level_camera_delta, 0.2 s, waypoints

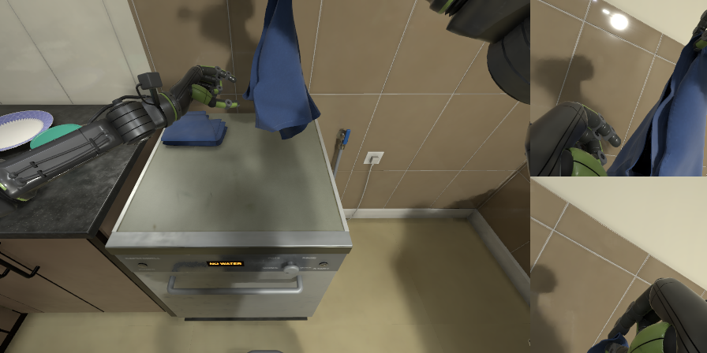R 27 60 575, -1 78 62, 20 -61 77, 0, tips 14 38 123, 17 52 124, 7 45 63, -10 43 56, -22 42 51. L -74 252 513, 89 34 29, 13 43 -89, 32, tips 15 -15 125, 15 -79 125, 6 -43 74, -10 -40 66, -21 -39 60. Base. Head 0 46. Camera 528, 0 72 69, 100 0 0

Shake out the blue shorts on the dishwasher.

R500500500500500499500t506535481i507468480m500500500r500500500l500500500 L500501501500500500492t501493499i501506500m500500499r500500500l500500499 B500500500 E500501
